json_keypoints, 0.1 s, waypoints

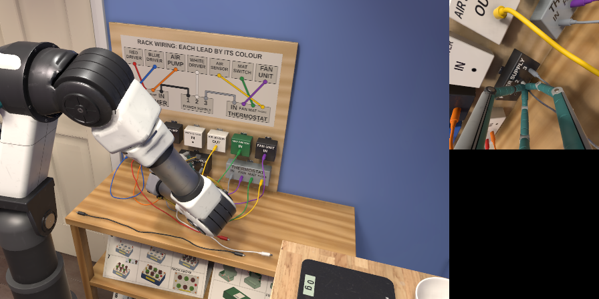R 661 -207 842, 82 -8 -56, -56 6 -83, 0, tips 0 -3 200, 6 5 201, -6 5 201. Base. Camera -521 -507 1629, 86 12 -50, 17 -99 4
{"arm": {"points": [562.0, -196.9, 909.3, 666.4, -207.2, 850.2, 655.2, -206.0, 833.6], "thumb": [0.0, -2.5, 199.8], "index": [5.6, 4.8, 201.1], "middle": [-5.6, 5.3, 200.5]}, "base": [0.0, 0.0, 0.000]}

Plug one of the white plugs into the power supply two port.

{"arm": {"points": [561.9, -197.5, 907.4, 666.4, -208.0, 848.4, 655.2, -206.8, 831.8], "thumb": [0.0, -1.6, 198.9], "index": [0.7, 1.3, 198.1], "middle": [-0.4, 1.3, 198.4]}, "base": [-0.1, 0.5, 0.000]}
